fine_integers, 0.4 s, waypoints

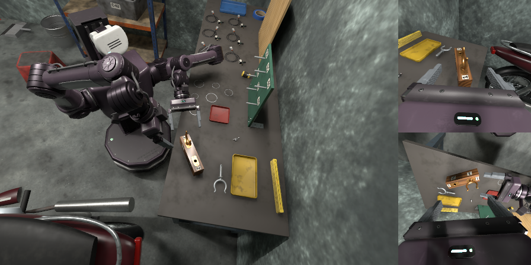R 504 -1 267, 18 40 -90, -91 42 1, 110. L 456 117 118, 84 -41 -37, -44 -90 0, 110. Camera 797 -150 836, -34 36 -87, 60 80 9
50357,-64,26661,-14739,23102,3508,11000,45629,11734,11803,23492,-5400,15920,10962

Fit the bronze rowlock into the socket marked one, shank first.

50316,-60,26686,-14739,23102,3499,11000,44229,12666,13804,23118,-5858,15766,10962
